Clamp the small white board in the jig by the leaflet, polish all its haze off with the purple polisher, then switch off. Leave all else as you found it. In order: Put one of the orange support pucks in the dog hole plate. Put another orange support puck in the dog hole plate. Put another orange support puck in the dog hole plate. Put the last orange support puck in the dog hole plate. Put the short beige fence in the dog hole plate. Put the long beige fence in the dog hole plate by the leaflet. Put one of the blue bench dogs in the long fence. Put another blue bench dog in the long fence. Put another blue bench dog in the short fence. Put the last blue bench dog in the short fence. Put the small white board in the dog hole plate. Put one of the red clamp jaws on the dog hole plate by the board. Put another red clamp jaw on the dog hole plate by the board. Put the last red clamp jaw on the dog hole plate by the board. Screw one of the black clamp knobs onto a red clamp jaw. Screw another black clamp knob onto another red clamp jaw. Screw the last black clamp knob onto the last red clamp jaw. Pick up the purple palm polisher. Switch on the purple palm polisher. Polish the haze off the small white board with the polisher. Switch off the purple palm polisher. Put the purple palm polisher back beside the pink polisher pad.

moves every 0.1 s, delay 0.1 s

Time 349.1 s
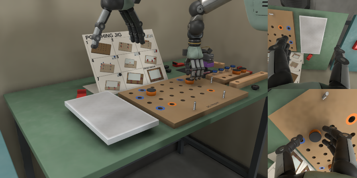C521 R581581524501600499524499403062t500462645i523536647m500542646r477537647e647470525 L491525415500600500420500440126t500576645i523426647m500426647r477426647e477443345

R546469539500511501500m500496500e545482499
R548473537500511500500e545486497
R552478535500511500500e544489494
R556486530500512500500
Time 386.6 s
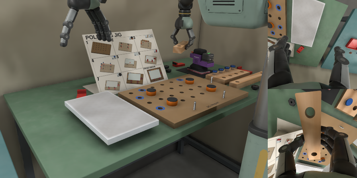C521 R561553539500600500595500468037t500473644i523527647m500527646r477527647e626453559 L466525424500600500431500427126t500576645i523426647m500426647r477426647e464441352

R458499450500476501500e436494497
R458499450500476501500e435494492
R459500451499476500500e436496487
R460503452499476500500e437499482
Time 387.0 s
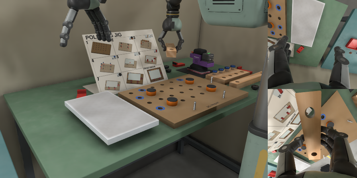C521 R542553518501600500600499504037t500473644i523527647m500527646r477527647e597451556 L466525423500600500431500427126t500576645i523426647m500426647r477426647e464442352

R460508452500475501500
R462516454500475501500
R463523456500475500500
R465530458500476500500
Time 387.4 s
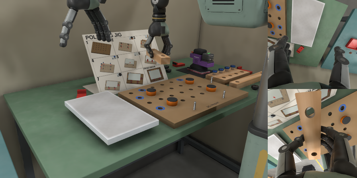C521 R527558500501600500593500536037t500473644i523527647m500527646r477527647e571455544 L466525423500600500431500427126t500576645i523426647m500426647r477426647e464442352

R467534460500476501500
R468535462499476501500e459523463
R470534464499478501500e463521460
R474530468500481501500
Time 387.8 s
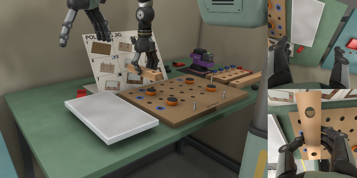C521 R512574483501600499574500567037t500473644i523527647m500527646r477527647e552465528 L466525423500600500431500427126t500576645i523426647m500426647r477426647e464442352

R479524475500484501500
R485518482500488501500
R490512487500492501500
R495506493500495501500
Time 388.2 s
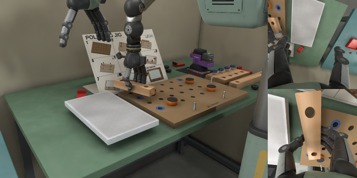C521 R503584472501600500558500582037t500473644i523527647m500527646r477527647e544470517 L466525423500600500431500427126t500576645i523426647m500426647r477426647e464441352

R499502498
hold
R501499500
hold
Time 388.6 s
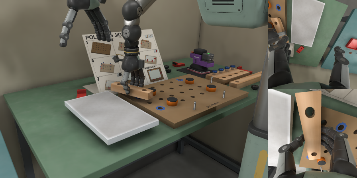C521 R501585471500600500555500583037t500473644i523527647m500527646r477527647e544471516 L466525423500600500431500427126t500576645i523426647m500426647r477426647e464441352

hold
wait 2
R503499500
R503499501
hold
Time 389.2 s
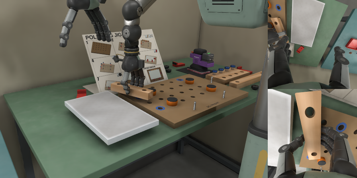C521 R502585471500600500555500583037t500473644i523527647m500527646r477527647e544471516 L466525423500600500431500427126t500576645i523426647m500426647r477426647e464441352

hold
hold
B498502497
B491509485
B481519468
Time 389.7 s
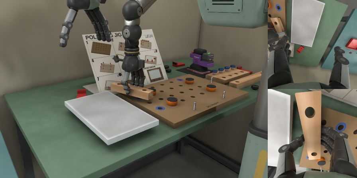C521 R502585471500600499556500583037t500473644i523527647m500527646r477527647e546471515 L466525424500600500431500428126t500576645i523426647m500426647r477426647e462442352

Rt500526491i500482495r500483495 B472529453
B465536442
B462540436
B462540435
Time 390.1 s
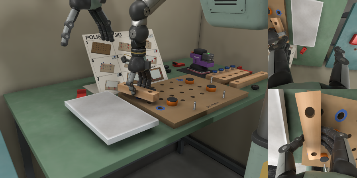C521 R513585464500600500570500572037t500472644i523527647m500527646r477527646e562471501 L469524423500600500419500441126t500576645i523426647m500426647r477426647e453442353

B465537440
B471530450
R502500504 B479522463
B491510483
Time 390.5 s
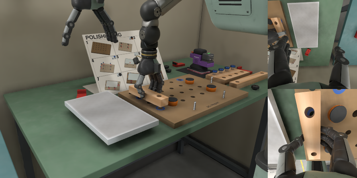C521 R519585457500600500579500561037t500472644i523526647m500527646r477527646e575471486 L470525423500600500412500453126t500576645i523426647m500426647r477426647e444441358

hold
hold
hold
hold
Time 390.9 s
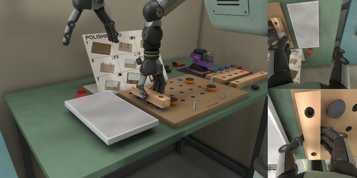C521 R520586458500600499580501560037t500472644i523526647m500527646r477527646e575471486 L471525425500600499411500455126t500576645i523426647m500426647r477426647e444441358

hold
hold
hold
hold
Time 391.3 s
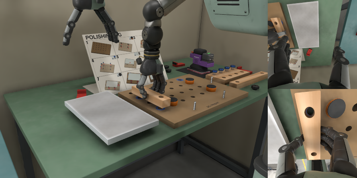C521 R520585457500600500580500560037t500472644i523526647m500527646r477527646e575471485 L470525424500600500411500455126t500576645i523426647m500426647r477426647e444442358

hold
R502502500
R501504498
R501505498
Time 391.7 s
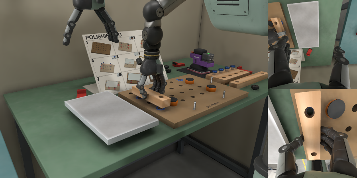C521 R520586457500600500580500560037t500472644i523526647m500527646r477527646e575472485 L470525424500600500411500455126t500576645i523426647m500426647r477426647e444442358

R501505499
R501505499
R502504500
R502502500
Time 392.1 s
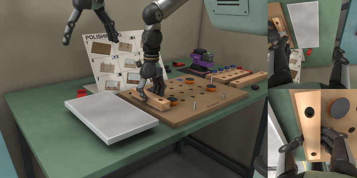C521 R520589457500600500580500560037t500472644i523526647m500527646r477527646e574474485 L470525424500600500411500455126t500576645i523426647m500426647r477426647e444441358

R502502500
hold
hold
R501501499
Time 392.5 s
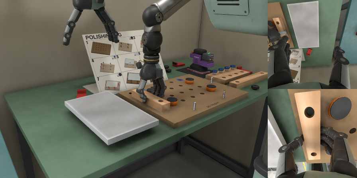C521 R520590457500600500580500560037t500472644i523526647m500527646r477527646e574474485 L470525424500600500411500455126t500576645i523426647m500426647r477426647e444441358

R501501499499500500500
hold
hold
R501499500500500500500
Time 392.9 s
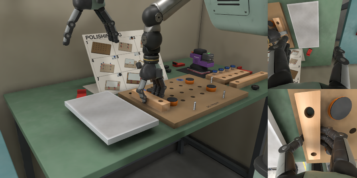C521 R520590457500600499580500560037t500472644i523526646m500526646r477527646e574474485 L470525424500600500411500455126t500576645i523426647m500426647r477426647e444441358

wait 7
Rt500526491i500484495m500486496r500485496
Rt500513497i500492498m500493498r500493498
Rt500499500i500500501m500500501r500500501
Ri500501500m500501500r500501500
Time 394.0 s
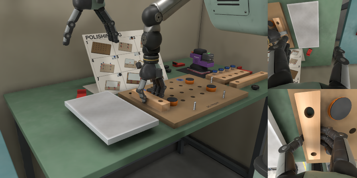C521 R520590457500600499580500560041t500469645i523528647m500528647r477528647e574474485 L470525424500600500411500455126t500576645i523426647m500426647r477426647e444441358

Ri500501500
Rt500500499m500501499r500501499
Rt500499500i500501500m500501500r500501500
Rt500495500i500506500m500506500r500505500
Rt500492500i500510499m500508500r500507500
Ri500507500m500506500
Rt500496500
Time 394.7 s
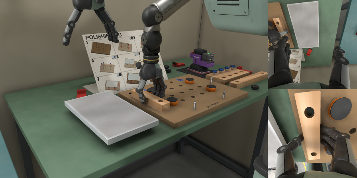C521 R520590457500600499580500560053t500464645i523536646m500535646r477534646e574474485 L470525424500600500411500455126t500576645i523426647m500426647r477426647e444441358

hold
Ri500499500
R502488499500501500500
R502471499500503500500
R515467507500508500500
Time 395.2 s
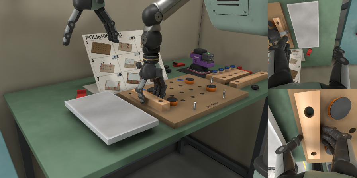C521 R520586457501600499581500559055t500462645i523536647m500535646r477536646e575470486 L470525424500600500411500455126t500576645i523426647m500426647r477426647e444441358

R536478519500513500500
R550489529500516501500
R557496534500517500500
R558499534500517500500
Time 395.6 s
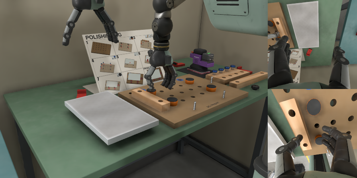C521 R539578468500600499592501539055t500462645i523536647m500535646r477536646e594466498 L471525424500600500411500455126t500576645i523426647m500426647r477426647e444441358

R559500533500517500500
R557499531500516499500e557495516
R558499532500517499500e558494511
R557499533500517500500e562495507
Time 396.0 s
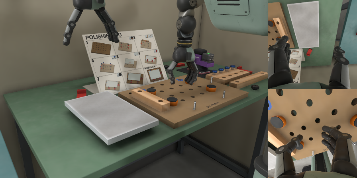C521 R561578480500600499598500517055t500462645i523536647m500535646r477536646e621464506 L470525424500600500411500455126t500576645i523426647m500426647r477426647e444442357

R558500533500516500500e562497502
R559500533500516500500e565500497
R558500533500517500500e568509491
R559500533500517500500e565508486
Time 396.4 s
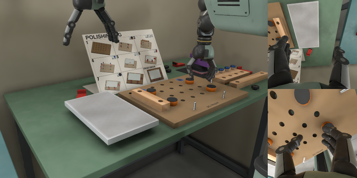C521 R585578495499600499600501492055t500462645i523536647m500535646r477536646e651464504 L470525424500600500411500455126t500576645i523426647m500426647r477426647e444442357

R557500532500516499500e557505483
R555498533501516500500e551506480
R557500532500517499500e548507479
R557499532500517499500e540503479
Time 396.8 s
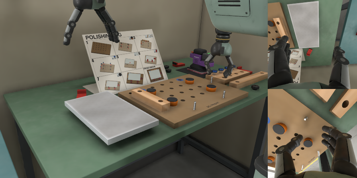C521 R613578511500600499593500464055t500462645i523536647m500535646r477536646e675467495 L471524424500600500411500455126t500576645i523426647m500426647r477426647e444442358

R557500532500516500500e534501479
R556501532501516500500e527501481
R557502532501517500500e522502483
R557504532500517500500e515502487
